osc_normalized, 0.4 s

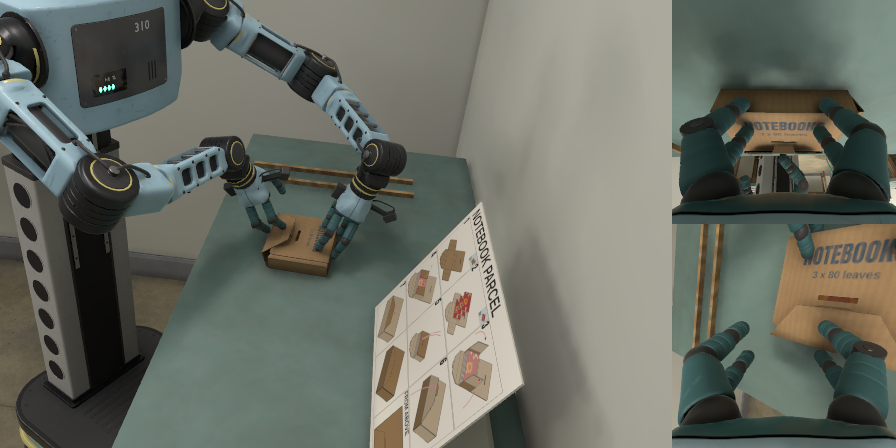R 296 217 72, 10 61 -78, 58 -68 -46, 71, tips 18 -44 131, 19 44 132, -19 44 131, -19 -44 131. L 431 245 45, -35 -18 -92, 45 -89 0, 71, tips 18 44 131, 19 -43 131, -19 -44 131, -19 43 131. Base. Camera 1022 -718 801, -44 72 -54, 82 56 9

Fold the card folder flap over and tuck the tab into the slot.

[0.014, 0.007, -0.006, 0.014, -0.022, -0.002, -0.34, 0.000, 0.000, 0.000, 0.000, 0.000, 0.000, 0.000, 0.000, 0.000, 0.000, 0.000, 0.000, 0.000, 0.000, 0.000, 0.000, 0.000, 0.000, -0.26, 0.000, 0.000, 0.000, 0.000, 0.000, 0.000, 0.000, 0.000, 0.000, 0.000, 0.000, 0.000, 0.000, 0.000, 0.000]
